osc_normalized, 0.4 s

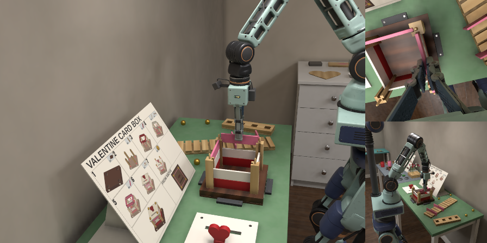R 396 218 973, 0 1 -100, 12 -99 -1, 5. Base. Camera 125 1183 1464, 41 -82 -40, -90 -42 -6

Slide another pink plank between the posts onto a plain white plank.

[-0.004, 0.004, -0.131, 0.000, 0.000, 0.000, 1.00, 0.000, 0.000, 0.000]
